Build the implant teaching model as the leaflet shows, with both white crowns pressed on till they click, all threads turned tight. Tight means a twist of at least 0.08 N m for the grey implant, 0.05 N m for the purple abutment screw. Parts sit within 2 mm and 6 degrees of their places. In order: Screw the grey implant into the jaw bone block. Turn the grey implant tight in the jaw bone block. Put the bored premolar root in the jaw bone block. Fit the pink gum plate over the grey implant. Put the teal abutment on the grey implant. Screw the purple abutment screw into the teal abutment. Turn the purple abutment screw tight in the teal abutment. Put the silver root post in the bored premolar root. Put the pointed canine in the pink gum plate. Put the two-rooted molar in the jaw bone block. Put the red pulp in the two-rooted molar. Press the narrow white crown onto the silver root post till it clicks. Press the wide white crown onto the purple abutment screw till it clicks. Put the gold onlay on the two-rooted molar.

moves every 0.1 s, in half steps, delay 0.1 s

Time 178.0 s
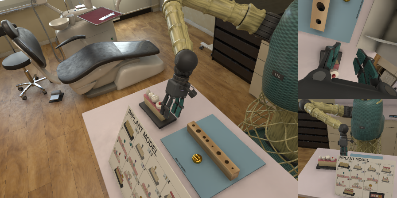C541 R506665402468591475419460457049e520581533

R561508385508500480500e488496372
R563508388523500471500e493506350
R559514395530500465500e498518347
R554526411529500468500e501532361
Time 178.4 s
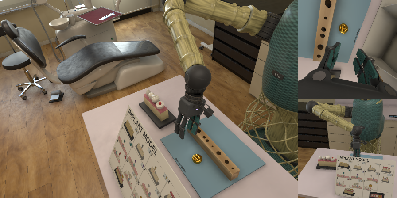C541 R519667378487599489413483453049e518582501

R539548438522500476500e499544394
R521576465513500485500e494550434
R508580485505500493500e492546466
R501558497e494530487
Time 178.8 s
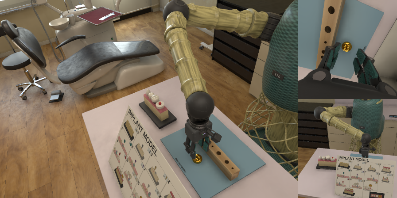C541 R525681368500600501412501452049e518592484

R501532502e495518498
R503512501e498504501
hold
hold
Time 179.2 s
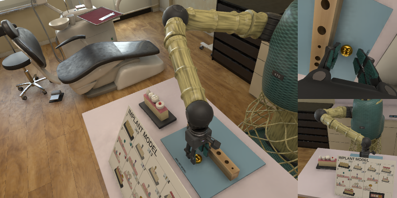C541 R525685368500600500412500452049e517594484

hold
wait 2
R498500501
hold
hold
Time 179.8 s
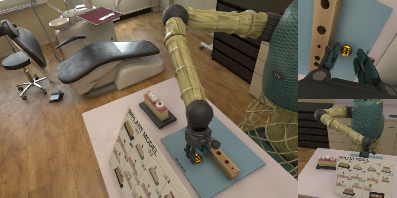C541 R525685369500600500412500452049e517594484

hold
R502486499500502500505
R501472502500506500500
R501462502500520500500e505480506
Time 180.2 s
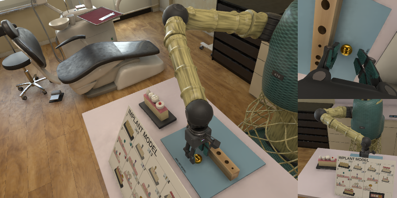C541 R525683369500600500411500454054e518592484

R502462499500536500500e507476505
R500476500500554500500e509474500
R503492501500568500500e510474497
R503500501500574500500e511476495
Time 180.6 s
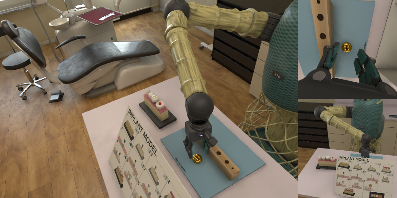C541 R525677369500600500400500492054e519586485

R501500502500574500500
R500500500500574500500e512474492
R500498500500574500500
R503500501500574500500e512476492
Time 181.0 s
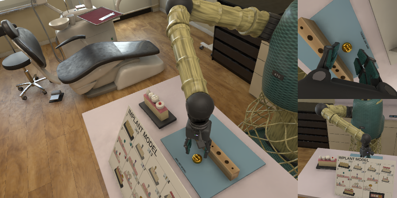C541 R525677369500600500412500547054e522580483

R501502502501572502500
R503518501500560500500e510488488
R500532500500546500500e504502489
R500536500500526500500e499510489
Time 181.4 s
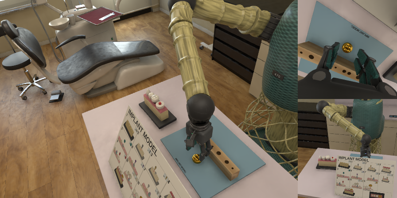C541 R526681369500600500443500582054e524578481

R500528500500510500500
R502516499
hold
hold
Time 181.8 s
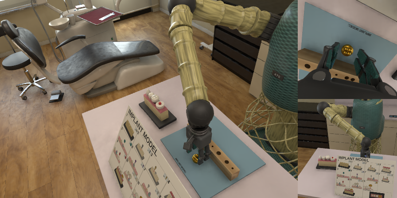C541 R525685369500600500446500584054e524579479

hold
R500512500
R500526500
R500532500
R500528500
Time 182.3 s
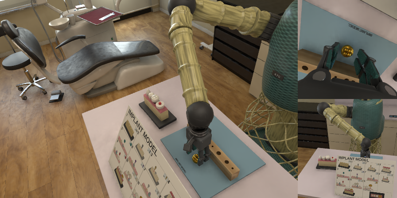C541 R525689369500600500446500584054e524581478

R502514499e495512498
hold
hold
R500500500
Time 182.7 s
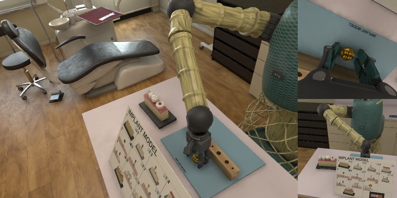C541 R525692369500600500446500584054e523582478

R500500500500500500478
hold
hold
hold
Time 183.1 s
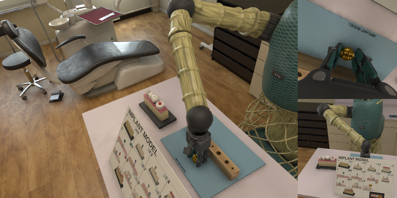C541 R525692369500600500446500584038e523582478

hold
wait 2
R500500500500500500490
hold
hold
